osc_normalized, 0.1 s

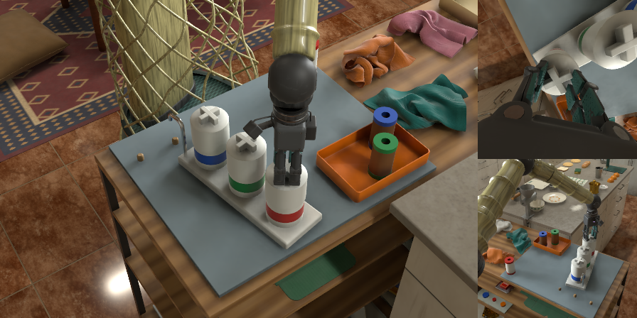R 799 -587 982, -1 0 -100, -56 83 1, 44. Camera 1242 -1319 1940, -41 53 -74, 81 59 -2

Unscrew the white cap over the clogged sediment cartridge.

[0.002, -0.002, -0.003, 0.005, -0.005, 0.179, 0.40]
